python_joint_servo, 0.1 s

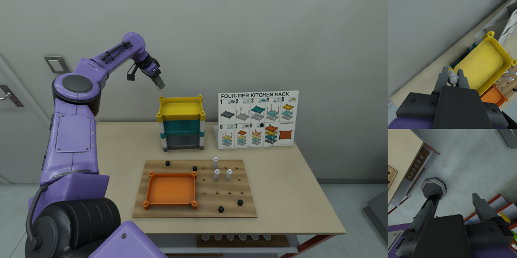R joints 165 -15 -52 100 52 -99 -23, 373 -454 474, 0 0 -100, 0 -100 0, 94. L joints 124 58 38 41 -23 -83 -16, 601 628 326, 41 -9 -91, -21 -98 0, 24. Torso joints 833. Base. Head 38 44. Camera 116 50 734, 57 44 -69, 61 -79 0
right.servo_j([2.876, -0.268, -0.904, 1.753, 0.908, -1.731, -0.397])
right.gripper.move(0.094)
left.servo_j([2.173, 1.011, 0.660, 0.722, -0.397, -1.443, -0.278])
left.gripper.move(0.024)
torso.move(0.833)
base.move(0.000, 0.000, 0.000)
head.move(0.656, 0.761)

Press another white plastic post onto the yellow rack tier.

left.servo_j([2.164, 1.040, 0.654, 0.765, -0.409, -1.389, -0.298])
left.gripper.move(0.000)
head.move(0.654, 0.761)
